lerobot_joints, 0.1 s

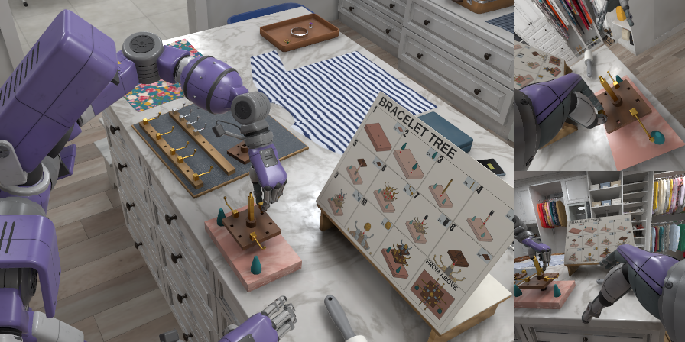R joints 19 64 9 120 -77 34 -173, 474 -220 1041, 20 74 -64, 91 11 41, 96, tips 15 -12 123, 21 106 124, 4 106 125, -13 107 122. L joints 134 43 -113 90 125 -50 -32, 538 106 1014, -8 0 -100, -38 93 3, 1, tips 15 -35 124, 16 -57 126, 7 -45 63, -10 -42 56. Torso joints 430. Base. Camera 388 -826 1904, 11 76 -64, 99 -15 0
{"right_j1.pos": 18.7, "right_j2.pos": 64.5, "right_j3.pos": 8.9, "right_j4.pos": 120.0, "right_j5.pos": -77.0, "right_j6.pos": 34.2, "right_j7.pos": -172.7, "right_grip.pos": 100, "right_thumb_x.pos": 15.0, "right_thumb_y.pos": -12.1, "right_thumb_z.pos": 123.1, "right_index_x.pos": 21.1, "right_index_y.pos": 105.7, "right_index_z.pos": 124.2, "right_middle_x.pos": 4.0, "right_middle_y.pos": 106.4, "right_middle_z.pos": 125.3, "right_ring_x.pos": -12.5, "right_ring_y.pos": 106.7, "right_ring_z.pos": 121.6, "left_j1.pos": 133.6, "left_j2.pos": 42.8, "left_j3.pos": -112.8, "left_j4.pos": 90.5, "left_j5.pos": 125.1, "left_j6.pos": -50.0, "left_j7.pos": -32.3, "left_grip.pos": 1, "left_thumb_x.pos": 14.8, "left_thumb_y.pos": -35.0, "left_thumb_z.pos": 124.3, "left_index_x.pos": 15.8, "left_index_y.pos": -57.0, "left_index_z.pos": 125.8, "left_middle_x.pos": 6.7, "left_middle_y.pos": -44.8, "left_middle_z.pos": 63.3, "left_ring_x.pos": -9.8, "left_ring_y.pos": -42.3, "left_ring_z.pos": 56.1, "t1.pos": 429.6, "forward.pos": 0.0, "left.pos": 0.0, "turn_left.pos": 0.0}

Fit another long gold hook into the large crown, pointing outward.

{"right_j1.pos": 18.7, "right_j2.pos": 64.5, "right_j3.pos": 8.8, "right_j4.pos": 120.0, "right_j5.pos": -77.1, "right_j6.pos": 34.2, "right_j7.pos": -172.7, "right_grip.pos": 100, "right_thumb_x.pos": 14.9, "right_thumb_y.pos": -12.0, "right_thumb_z.pos": 123.1, "right_index_x.pos": 21.1, "right_index_y.pos": 105.6, "right_index_z.pos": 124.3, "right_middle_x.pos": 3.9, "right_middle_y.pos": 106.3, "right_middle_z.pos": 125.3, "right_ring_x.pos": -12.6, "right_ring_y.pos": 106.7, "right_ring_z.pos": 121.6, "left_j1.pos": 133.8, "left_j2.pos": 42.2, "left_j3.pos": -113.2, "left_j4.pos": 90.2, "left_j5.pos": 124.6, "left_j6.pos": -50.3, "left_j7.pos": -31.5, "left_grip.pos": 0, "left_thumb_x.pos": 16.0, "left_thumb_y.pos": -47.1, "left_thumb_z.pos": 120.5, "left_index_x.pos": 17.7, "left_index_y.pos": -43.8, "left_index_z.pos": 121.0, "left_middle_x.pos": 6.7, "left_middle_y.pos": -44.8, "left_middle_z.pos": 63.1, "left_ring_x.pos": -9.8, "left_ring_y.pos": -43.3, "left_ring_z.pos": 55.2, "t1.pos": 429.6, "forward.pos": 0.0, "left.pos": -0.1, "turn_left.pos": 0.0}
